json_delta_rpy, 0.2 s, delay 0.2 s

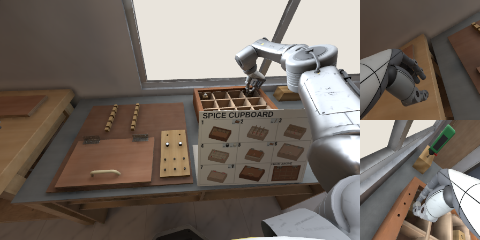R 732 -587 100, 0 0 -100, -13 -99 0, 2, tips 17 38 134, 17 65 135, 7 49 68, -11 46 60. L 566 531 222, 0 0 -100, -100 -8 0, 24, tips 15 -30 134, 26 -70 135, 6 -70 136, -11 -44 71. Base. Head -13 46. Camera 133 -17 585, 67 -16 -72, -23 -97 0

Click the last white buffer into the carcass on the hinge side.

{"right": {"position": {"x": -0.3, "y": 0.6, "z": 6.8}, "grip": 0.00}, "left": {"position": {"x": -0.4, "y": -0.1, "z": 0.3}}}
